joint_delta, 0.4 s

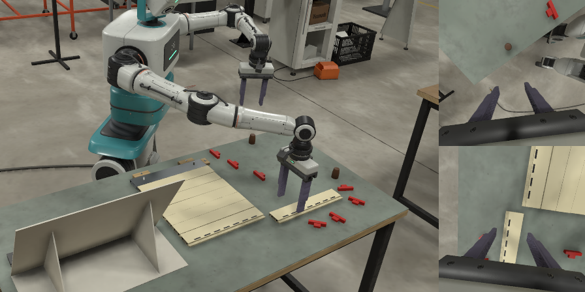R joints 84 26 -88 33 -92 86 -38, 635 -342 59, 0 0 -100, -70 71 0, 82. L joints 96 41 -94 106 94 -94 -6, 431 189 127, -3 10 -99, -95 -32 0, 68. Torso joints 393. Base. Camera 580 -1685 1006, -12 85 -50, 98 18 8

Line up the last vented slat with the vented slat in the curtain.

R459494497487495454490500 B500500500
